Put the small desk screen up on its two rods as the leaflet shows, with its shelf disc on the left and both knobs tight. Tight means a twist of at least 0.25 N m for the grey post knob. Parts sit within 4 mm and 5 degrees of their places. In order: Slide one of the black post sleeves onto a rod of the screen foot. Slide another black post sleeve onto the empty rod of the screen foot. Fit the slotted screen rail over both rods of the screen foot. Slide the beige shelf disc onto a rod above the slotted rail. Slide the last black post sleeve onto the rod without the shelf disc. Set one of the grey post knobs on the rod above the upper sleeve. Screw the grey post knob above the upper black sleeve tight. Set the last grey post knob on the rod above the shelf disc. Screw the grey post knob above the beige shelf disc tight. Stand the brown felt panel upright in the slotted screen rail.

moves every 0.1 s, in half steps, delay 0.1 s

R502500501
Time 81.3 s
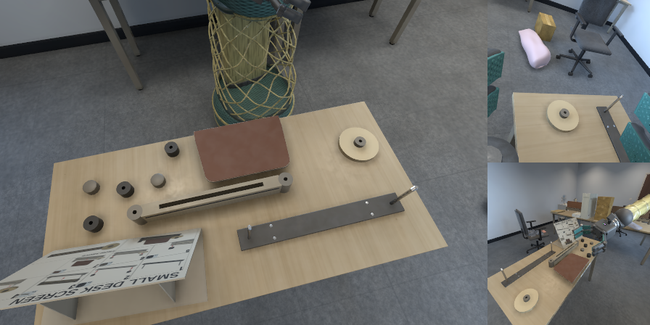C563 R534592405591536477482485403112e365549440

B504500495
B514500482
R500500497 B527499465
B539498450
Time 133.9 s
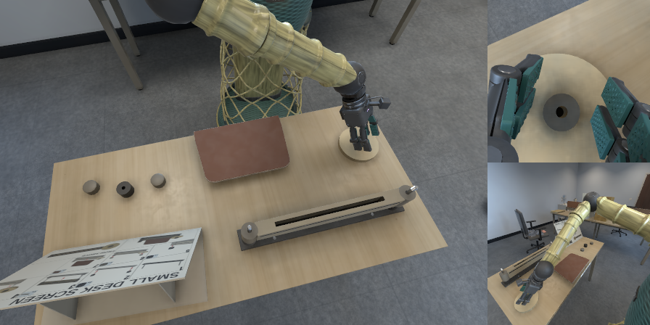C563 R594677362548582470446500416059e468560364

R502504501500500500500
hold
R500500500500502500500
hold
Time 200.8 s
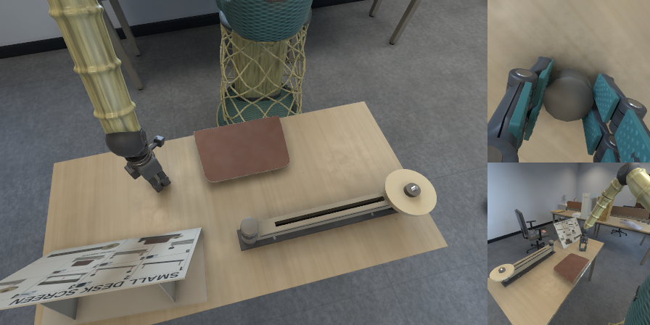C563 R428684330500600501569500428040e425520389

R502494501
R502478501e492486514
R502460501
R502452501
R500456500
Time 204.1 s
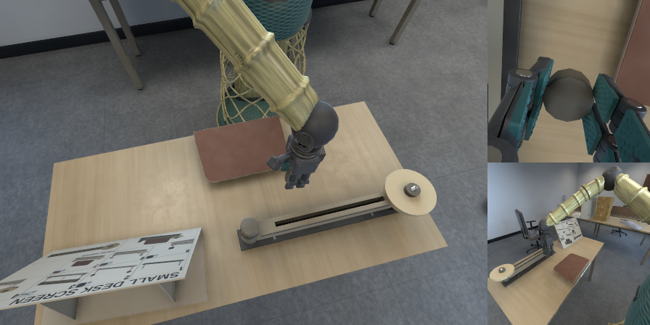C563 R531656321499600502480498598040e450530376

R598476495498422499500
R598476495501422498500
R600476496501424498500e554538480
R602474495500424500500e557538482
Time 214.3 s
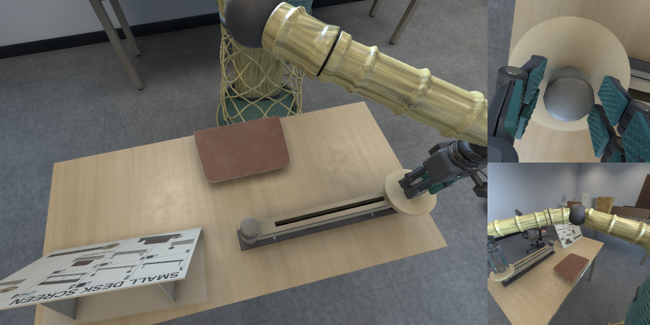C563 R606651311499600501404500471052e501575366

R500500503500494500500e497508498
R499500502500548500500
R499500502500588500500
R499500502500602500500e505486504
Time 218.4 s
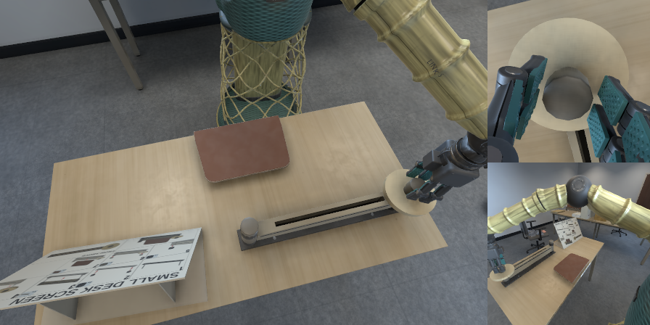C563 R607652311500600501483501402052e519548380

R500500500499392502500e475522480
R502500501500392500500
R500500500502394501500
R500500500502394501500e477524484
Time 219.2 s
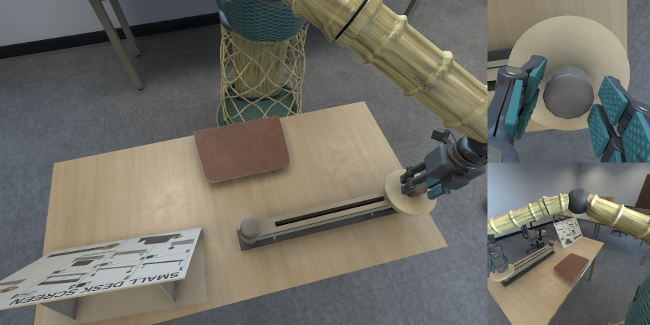C563 R606652311500600501599500489052e510558373

R502498501502394501500
R500500500500396500500e484524488
R500500500500398500500
R499502502502398501500
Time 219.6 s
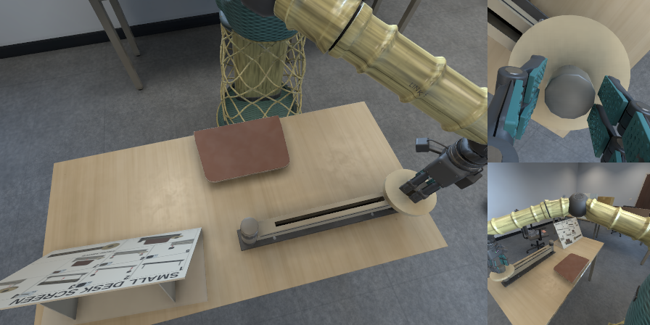C563 R607652311500600501576500565052e506562370

R500500500500398500500e489518492
R500500500500398500500
R499500502499398502500e491522491
R502500501500398500500
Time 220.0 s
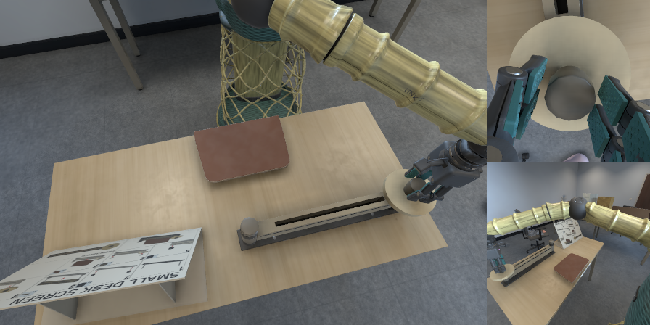C563 R606652311500600501509499600052e504566369

R502500501502398501500
R500500500502396501500e494520495
R499500502500396500500
R498502499500398500500
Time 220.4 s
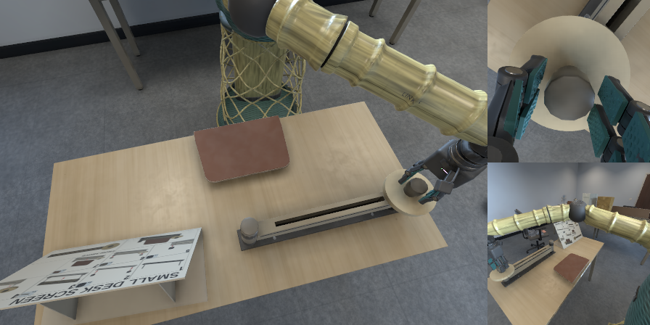C563 R607652311499600501436498577052e503571367

R500500500500398500500e496516495
R502500501500398500500
R500500500500398500500e494516495
R500498500502398501500
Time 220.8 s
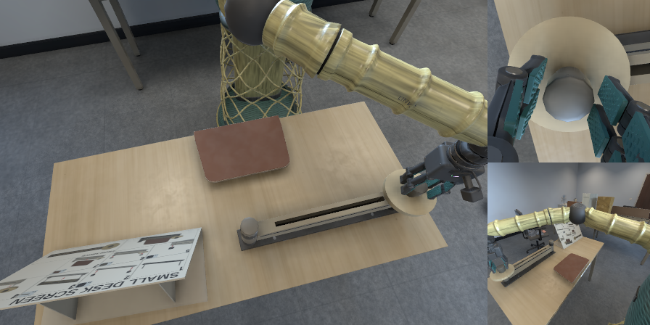C563 R606652311500600501400499510052e501574366

R499500502502410501482e497514498
R500500503500446500500
R500502500500494500500
R500500500500548500500
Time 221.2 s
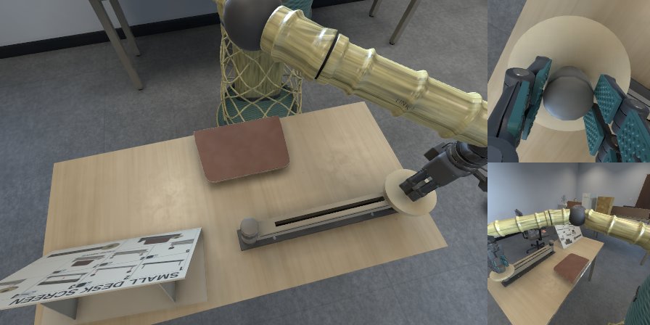C563 R606652311499600501413500450041e501576366

R500500500497588500500e504492501
R500500500497602500500
R500500500500604500500
R500500500500602500500e506484505
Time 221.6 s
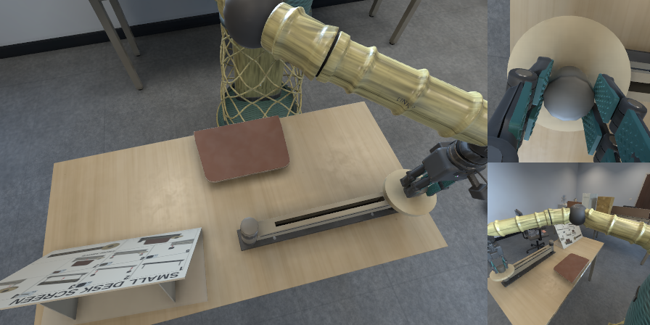C563 R606652311499600501400499502041e501575366

R500500500498602499504
R500500500498604499500e503486502
R500500500498604499500
R500500500498604499500e505484504
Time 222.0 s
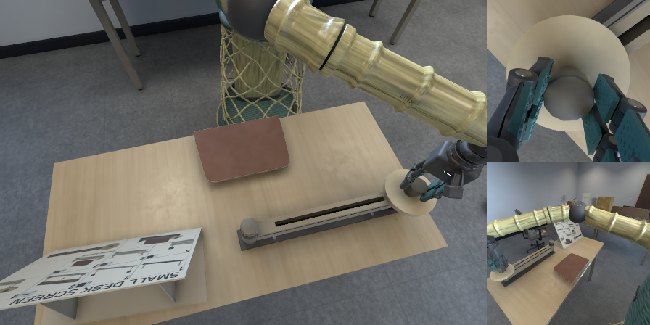C563 R606652311499600502430498572041e503571367

R500498500497602500500
R500498500497602500500e504484505
R500498500497604500500
R500498500497604500500
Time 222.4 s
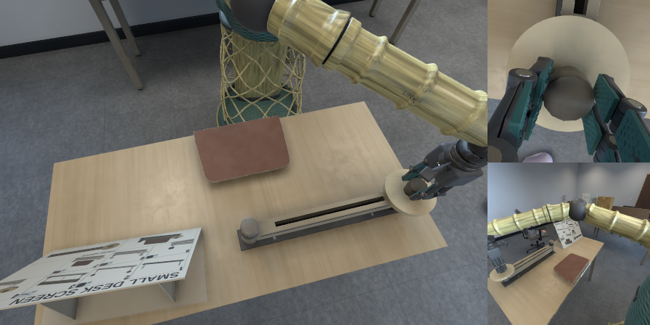C563 R606652311500600502501498600041e504568368

R500498500497602500500e509476509
R500498500497602500500
R500498500497604500500e513478509
R500498500497604500500
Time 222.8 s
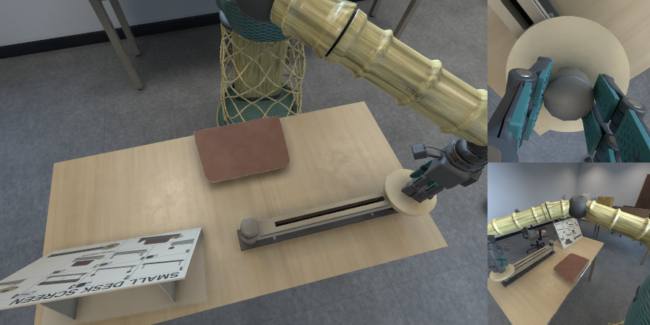C563 R606652311500600502571499570041e506563370

R501498498499602502500e513480512
R501498498499604502500
R501498498499606502500
R501498498499608502500e517480515
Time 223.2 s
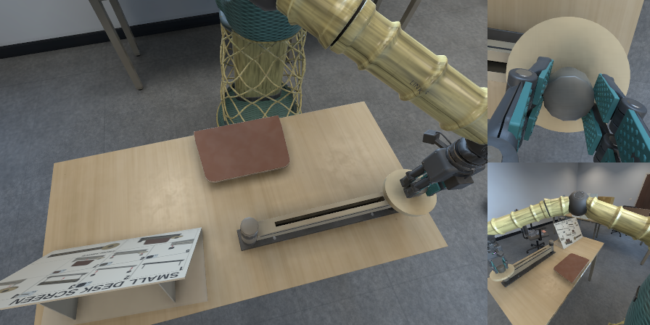C563 R606652311500600501600500499041e509559372

R501498498499608502500
R501496498499608502500
R501496498497608500500e521476518
R501496498497608500500
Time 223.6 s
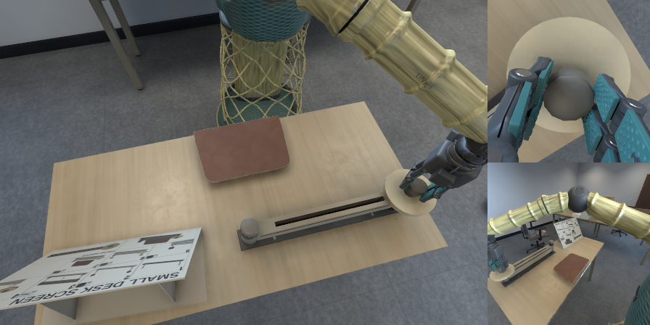C563 R606652311500600501567501426041e513554375

R501496498498608499500
R501496498498608499500e525478520
R501496498497608500500
R501496498497592500511e523482519
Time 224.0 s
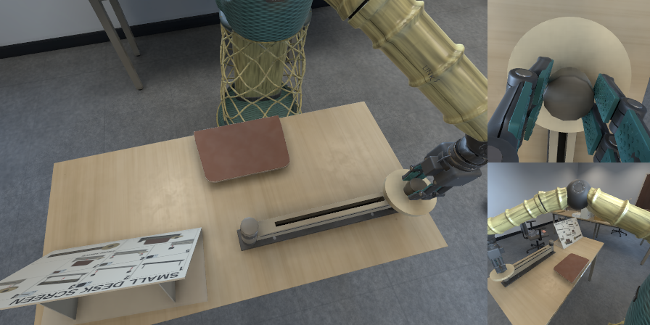C563 R606653311500600501492501400041e518550379

R501496498497550500500
R501496498497516500500
hold
hold
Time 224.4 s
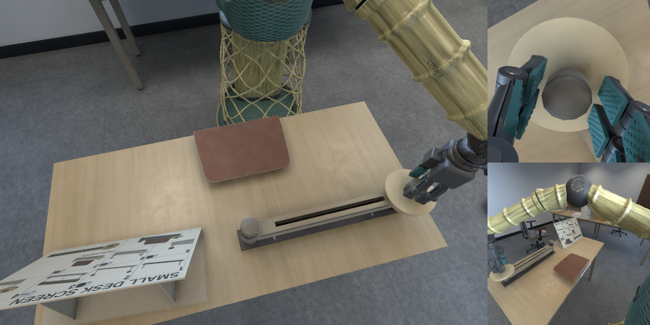C563 R606652311500600501450501413052e521547382

hold
hold
hold
R500500500500454500500
R500500500502408501500e477518481
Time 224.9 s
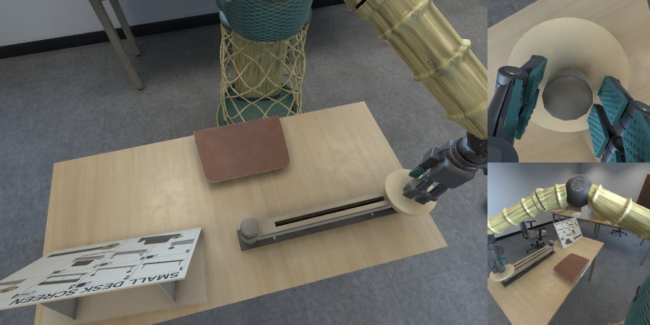C563 R606652311499600500451500413052e521547382

R499500502502394501500
R498500499500394500500e472518480
R502500501500392500500
R499500502502392501500e477524481
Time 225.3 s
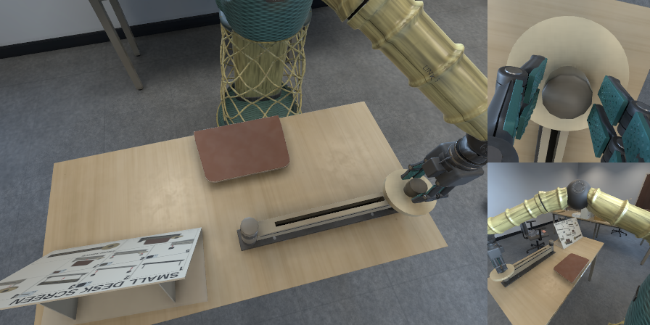C563 R606652311500600500523500403052e516551378

R500500500502392501500
R500502500502392501500e477526484
R500500500500394500500
R500500500500394500500e481522486
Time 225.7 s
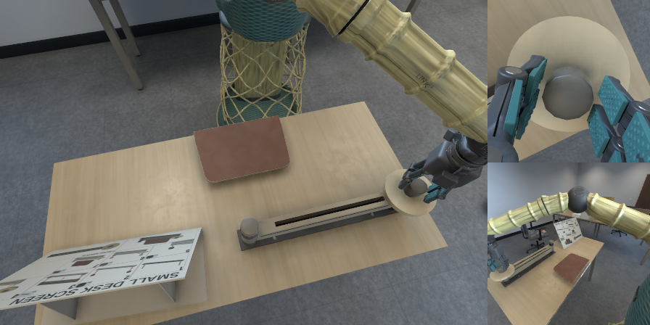C563 R606652311499600501587501451052e511556374

R499500502502392501500
R500500500502392501500e487526488
R502500501500394500500
R502500501500396500500e487520491
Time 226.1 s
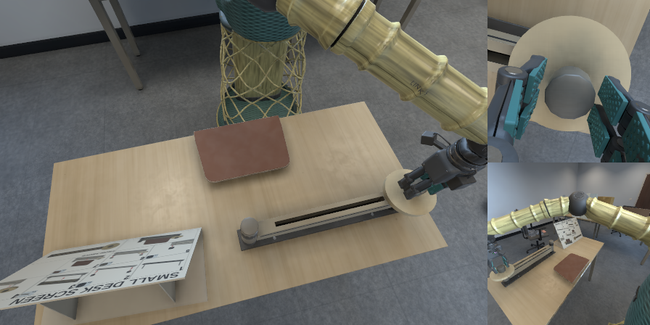C563 R606652311499600501595500530052e508561371

R500500500500398500500
R498502499502398501500e491522491
R500500500502398501500
R500500503500398500500e489520492
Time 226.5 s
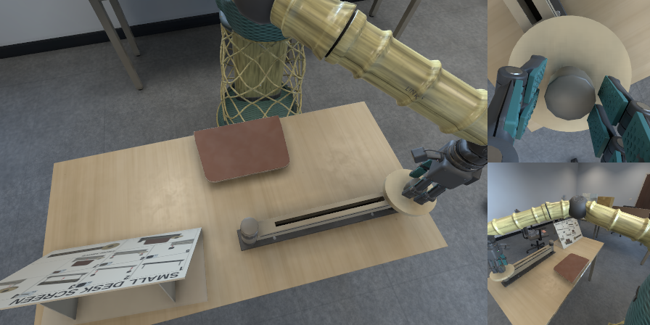C563 R606652311500600501546499589052e505565369

R500500503500398500500
R500500500500398500500e492518494
R500500500500396500500
R499502502500398500500e490518493
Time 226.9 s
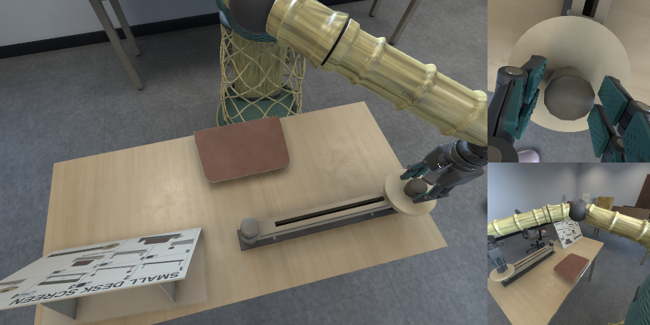C563 R606652311500600501471499596052e503569368

R500498500500398500500
R500500500500398500500e495520494
R502500501502396501500
R500502500500396503500
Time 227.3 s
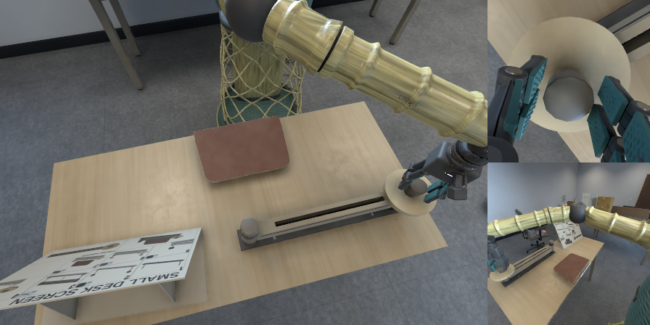C563 R606652311500600501412499547052e502573366

R500498500500398500500e495512496
R500500503500398500500
R500502500500410500482e495514496
R500500500500446500500
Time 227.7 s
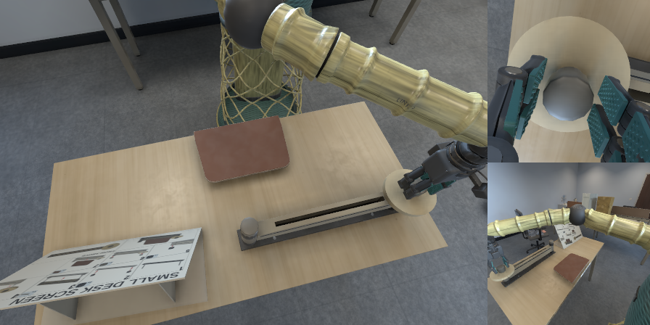C563 R606652311499600501404500471052e501576366

R500500500500494500500
R500498500500548500500
R500498500500588500500e503494502
R500498500498602499500
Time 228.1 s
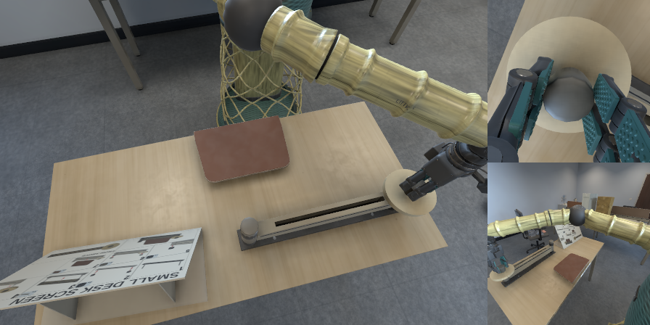C563 R606652311499600501407500464041e501576366

R500498500498604499500
R500498500498604499500e503486502
R500498500498602499500
R500498500498602499500e502482504
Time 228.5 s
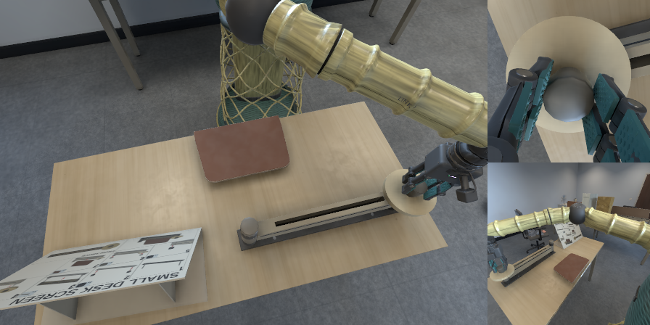C563 R606652311499600502408499540041e502574366

R500498500497604500500
R500498500497604500500e502486504
R500498500497602500500
R500498500497602500500
